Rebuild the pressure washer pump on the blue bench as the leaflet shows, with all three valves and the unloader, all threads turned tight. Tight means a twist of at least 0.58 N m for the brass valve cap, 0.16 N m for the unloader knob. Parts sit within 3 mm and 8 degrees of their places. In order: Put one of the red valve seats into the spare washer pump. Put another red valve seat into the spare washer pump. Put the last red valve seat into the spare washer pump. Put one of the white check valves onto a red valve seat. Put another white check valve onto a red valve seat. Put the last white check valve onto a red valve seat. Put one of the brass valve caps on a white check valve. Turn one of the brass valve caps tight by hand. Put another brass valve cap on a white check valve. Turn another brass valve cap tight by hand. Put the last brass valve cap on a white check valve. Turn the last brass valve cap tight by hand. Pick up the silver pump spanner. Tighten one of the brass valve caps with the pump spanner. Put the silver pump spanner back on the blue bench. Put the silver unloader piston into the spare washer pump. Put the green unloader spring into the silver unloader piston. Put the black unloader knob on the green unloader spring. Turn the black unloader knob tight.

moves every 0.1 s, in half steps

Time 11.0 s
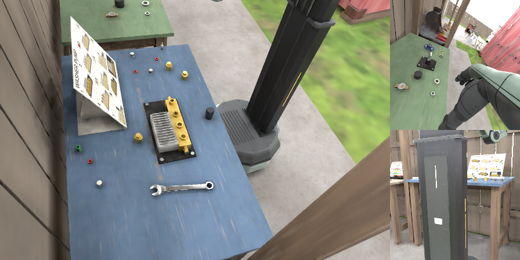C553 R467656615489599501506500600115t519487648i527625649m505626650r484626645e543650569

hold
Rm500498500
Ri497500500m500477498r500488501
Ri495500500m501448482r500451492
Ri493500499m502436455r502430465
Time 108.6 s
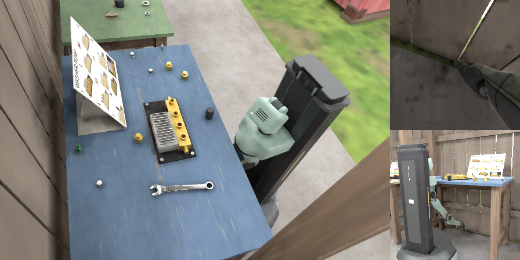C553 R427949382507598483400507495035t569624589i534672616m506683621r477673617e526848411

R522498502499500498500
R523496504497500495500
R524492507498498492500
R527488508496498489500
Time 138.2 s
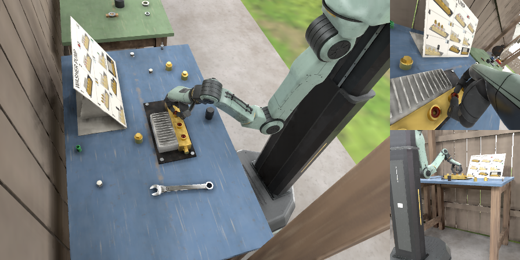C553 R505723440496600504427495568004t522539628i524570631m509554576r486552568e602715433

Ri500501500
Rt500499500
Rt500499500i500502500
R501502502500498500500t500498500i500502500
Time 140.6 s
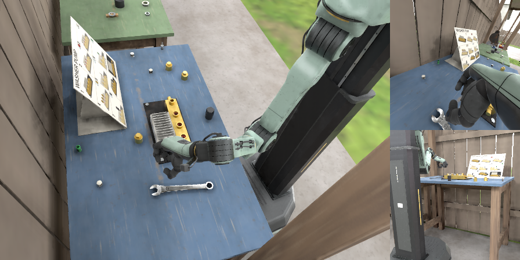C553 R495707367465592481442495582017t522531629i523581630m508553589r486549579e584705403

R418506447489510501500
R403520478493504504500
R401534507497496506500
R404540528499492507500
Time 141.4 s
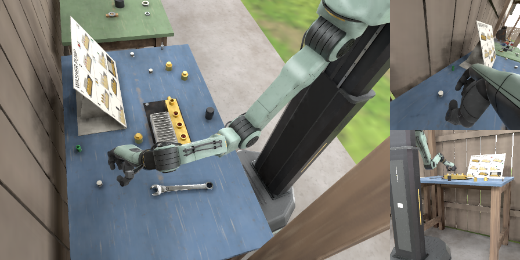C553 R454720364461589476443497582017t522531629i523581630m508553589r486549579e566695401

R458536514
R477530504
R491516500
R498506501
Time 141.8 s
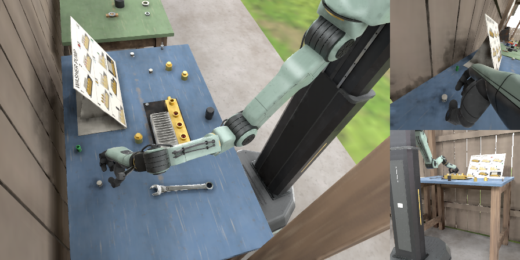C553 R447726365460589476442496581017t522531629i523581630m508553589r486549579e563694401

hold
hold
R495502498
R489506497
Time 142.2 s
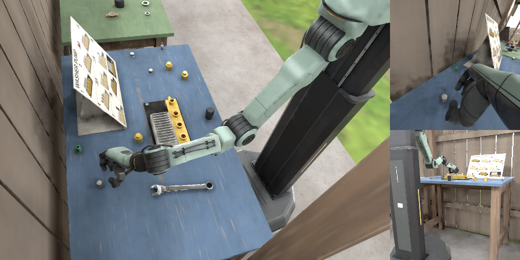C553 R447727365460588476442495581017t522531629i523581630m508553589r486549579e563694401

R483510494501500502500
R479516491
R478522489
R479528491
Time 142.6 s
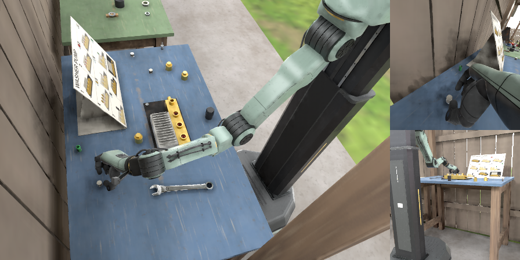C553 R443729363459588477442495581017t522531629i523581630m508553589r486549579e560690399

R484530493
R487524493t500501500i500498500
R493518495t500505500i500495500
R495510496t500508500i501492500
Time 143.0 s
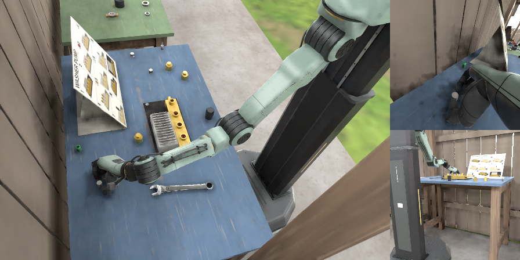C553 R440736362459588477442495581014t522533629i523579630m508553589r486549579e557688398

R497504499t500510500i501493500
R500500500500498500500t500508500i501495500
R500500500t500501500i500499500
Rt500495498i500498498m500500499
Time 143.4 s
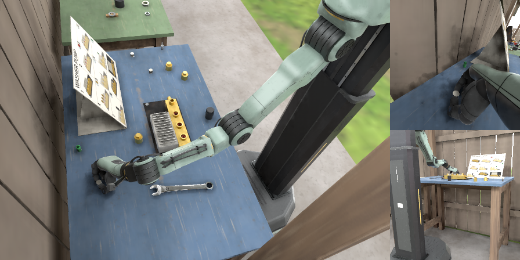C553 R439736361459588476441495581004t522541630i524574631m508553589r486549579e557687398

Rt501497497i501495497m500500496r500500497
Rt501500498
R500498500m500500496r500500496
R500488500t500504499i500496499m500500496r500500497
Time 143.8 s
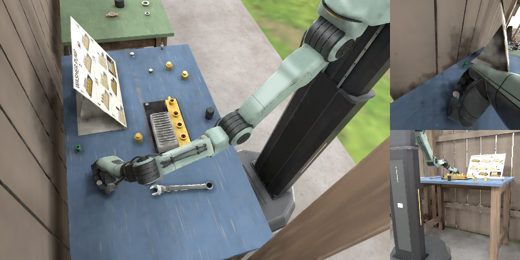C553 R439736361459588476441495581005t523537628i525571629m508553585r486549576e557687398

R503476501t500504499m500500496r500500497
R511462499t500504499i501495499m500500496r500500497
R525452495t500505499i501495499m500500496r500501497
R547444490i501494498r500501497
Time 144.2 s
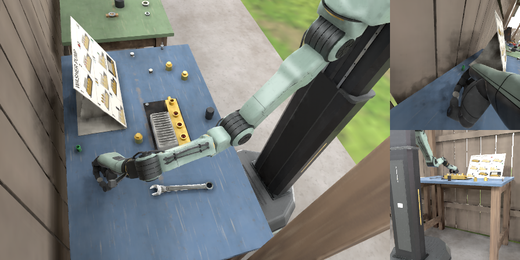C553 R441730361459588476441495581005t523538628i525570630m508553580r486549573e559689398

R570442487501500497500t500506498m500500497r500501497
R584440483m500501497r500501497
R589440483501502497500
R592444484500502496500
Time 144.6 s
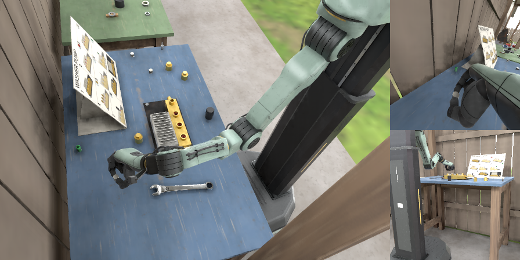C553 R459715358460588476442495581005t522538628i524570630m508554576r486550568e568696398

R593448486r500501499
R594450492503498496500
R598456499505494497500
R598470517508490498500
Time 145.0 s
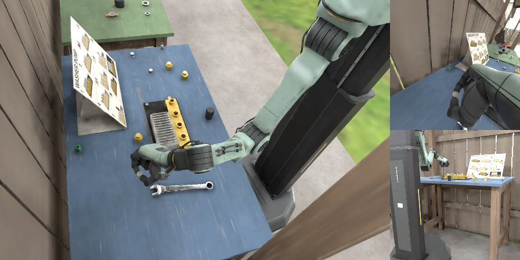C553 R477705356461589476441495580005t522538628i524570630m508554576r486551568e578701398

R593486536511486499500
R578508560512486500500
R565524581510490501500
R551530593503498501500
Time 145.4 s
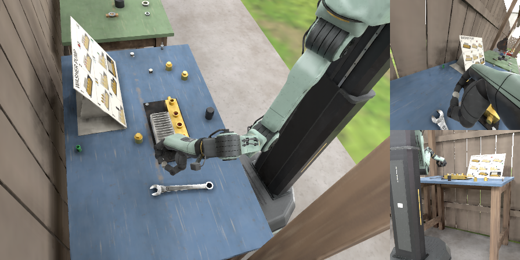C553 R498704369462590480433489573005t522538628i524570630m508554576r486551568e591710409

R544528597498508501500
R539524600497518499500
R537522601496522500500
R533524598494524501500
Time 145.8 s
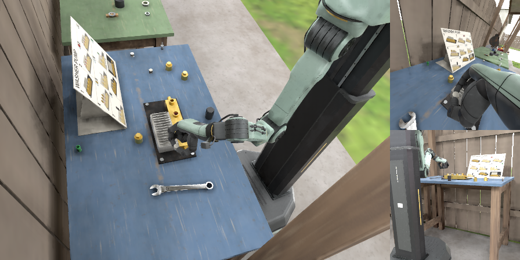C553 R507710390460589481441491580005t522538628i524570630m508554576r486551568e604715424

R531526597494526501500
R527528586494524501500
R520530566496518500500
R512532539497512499500
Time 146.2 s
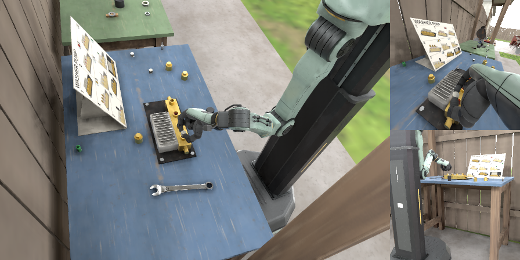C553 R512716409456588482455495589005t522538628i524570630m508554576r486551568e614716433

R505530513
R501520502
hold
hold
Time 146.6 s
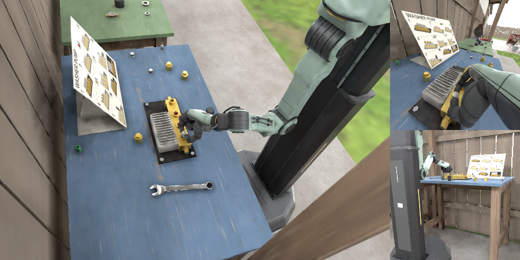C553 R513720411456588483457495590005t522538628i524570630m508554576r486551568e617716435

hold
R499502503
R499506503503500501500
R499508503
R500510500
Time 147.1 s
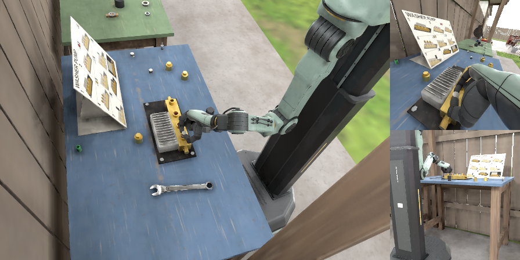C553 R513721411455588484457494590005t522538628i524570630m508554576r486551568e618716435

R500510500
R500508500
hold
hold
Rt501504499i501495498
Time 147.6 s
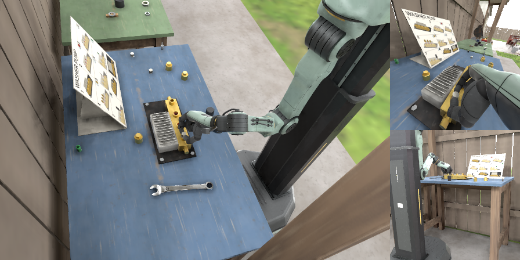C553 R513722411455588484457494590005t522538628i524570630m508554576r486551568e618716436

Rt500501500i500498500
Rt500499500i500501500
hold
R500502500500498500500t500499500i500501499
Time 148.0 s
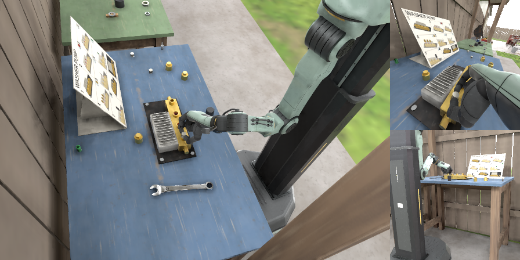C553 R513722411455588484457494590006t523537628i524571631m508554576r486551568e618716436

Rt500499500
Rt500496501i500503500
R500498500t499493502i499508500m500499504r500499503
R500490500t499493502m500498508r500498507
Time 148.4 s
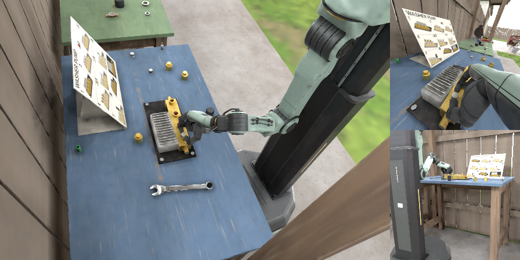C553 R513722411456588484456494590012t523534629i524575630m508553577r486551568e619716436

R500480500t499496500i499503500m500499508r500497507
R500464509500504500500t500498499i500503500m500500507r500499507
R504454523501510497500t500501499i500502500m500501506r500499505
R510466552503518494500t500502500r500500504
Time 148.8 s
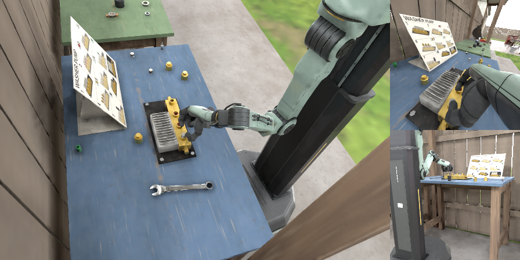C553 R513715414456588486459494591018t522530629i523580630m508552587r486548577e615716434

R512482580505528493500
R513494598502534492500m500500501
R509500604502534492500
R499498606503534494500
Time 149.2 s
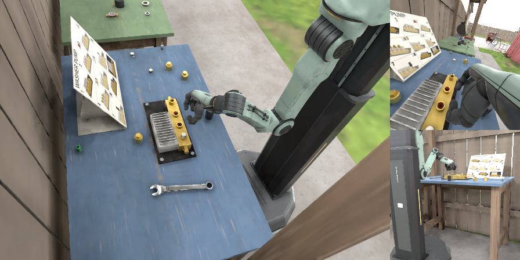C553 R516713434459591497480495598016t522531629i523581630m508553589r486548579e613716433

R490494606503534496500
R484490607501532497500
R478486606502530499500
R473484604500530500500
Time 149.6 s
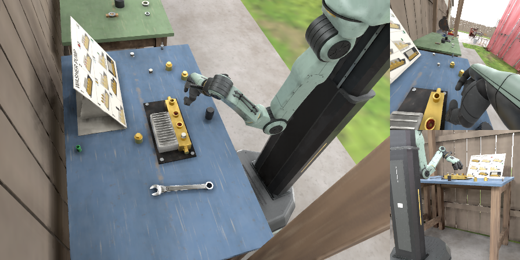C553 R513711458461592505503495600016t522531629i523581630m508553589r486548579e604716433

R470484603501530502500
R466484603501530502500
R462486601502532504500
R456490599502532504500
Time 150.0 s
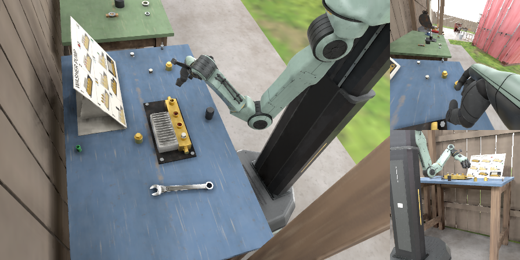C553 R506708480462592513526497597016t522531629i523581630m508553589r486548579e590713437

R450496596502534504500
R441508587502536504500
R434522575504536503500
R435534552504534503500
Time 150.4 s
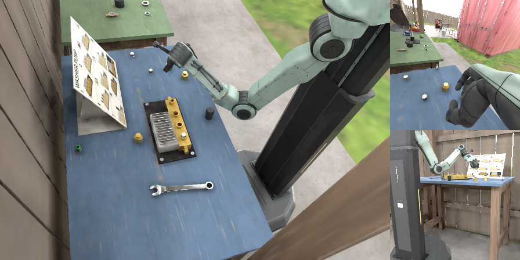C553 R494710500466591523550497587016t522532629i523581630m508553589r486548579e573706444

R437542530504530503500
R440548519503526501500
R443550517503522501500
R454548516503518501500
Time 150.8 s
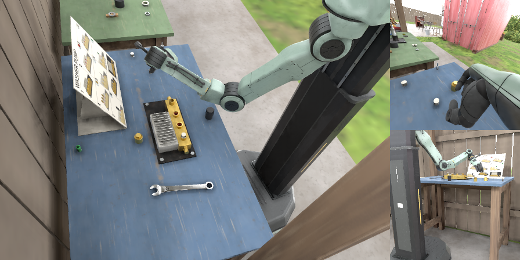C553 R481720506471591531567495574016t522532629i523581630m508553589r486548579e560698447

R471540514
R484528509
R495514503
R498504501
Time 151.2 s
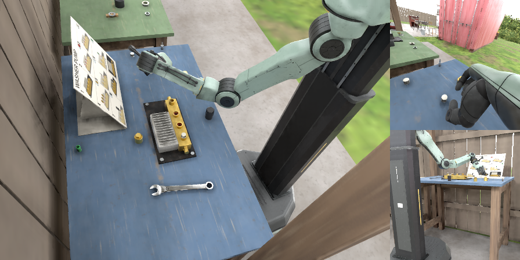C553 R476726508473590533570495572016t522532629i523581630m508553589r486548579e556695448

hold
R500500500
R500502500
R498504505
R494506510
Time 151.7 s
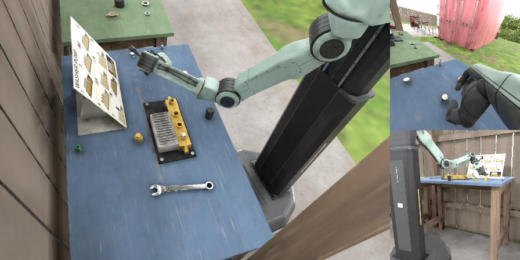C553 R476727509472590533569495572016t522532629i523581630m508553589r486548579e556695448

R488512516
R486518517501502502500
R486526517
R488530516
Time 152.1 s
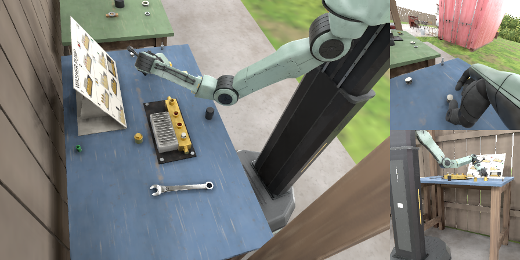C553 R473731512472590534570495571016t522532629i523581630m508553589r486548579e554693450

R491528512
R493522508t500503500i500498500
R497514506t500506500i500494500
R497508504t500509500i501491500
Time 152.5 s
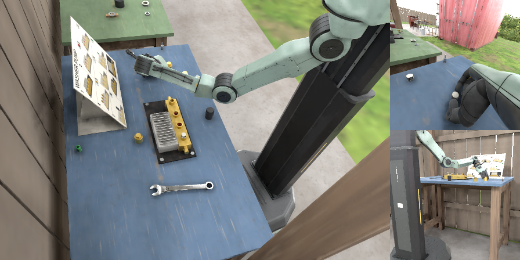C553 R472736514472590534570495571013t522534629i523579630m508553589r486548579e553692451

R498504501500498500500t500503500i500499500
Rt500500499i500499499m500500499r500500499
Rt501501498i501497498m500500496r500500496
Rt501503498i501495498
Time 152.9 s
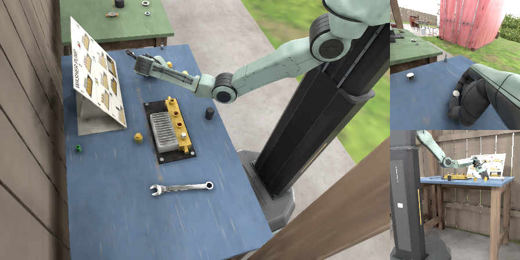C553 R471737515472590533570495572006t522538628i524574629m508553588r486548578e553692451

Rt500498501i500501501m500500502r500500502
Rt500499501i500501501
R500494500t500502500i500499500m500500501r500500501
R500484500t500505498i500495498m500500496r500500496
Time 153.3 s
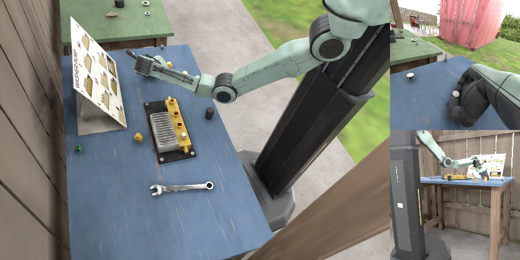C553 R471736515472590533570495572006t522538628i524574630m508552589r486548579e553692451

R502472499t500506498i500494498r500500496
R507454496500496500500m500500496r500500496
R511442492500490500500i501496499m500500496r500500497
R520436487500482500500m500500496r500501497
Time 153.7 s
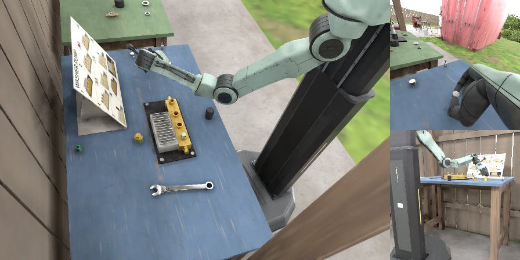C553 R473727514470590532567496574004t522540628i524572630m508553583r486548574e555693450

R525436484500476500500t501505498i501495498m500500496r500501497
R531436478500474500500m500500496r500501497
R536438471502470499500
R540446460501466497500m500501497r500501497
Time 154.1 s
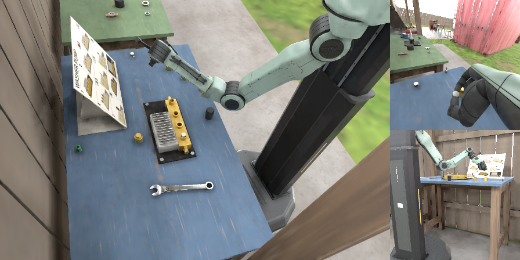C553 R478714509465590526553496585003t522540628i524572630m508553579r486550570e564700448

R545460445503464496500
R549476432504462495500
R551490419505462493500r500501499
R552502412507464492500
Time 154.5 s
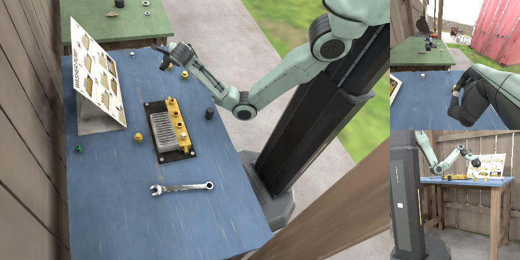C553 R489706494461591517524492597004t522540628i524572630m508554576r486551568e578708442

R549510407506464494500
R545514402504464495500
R541514400503462496500
R535514398500462500500
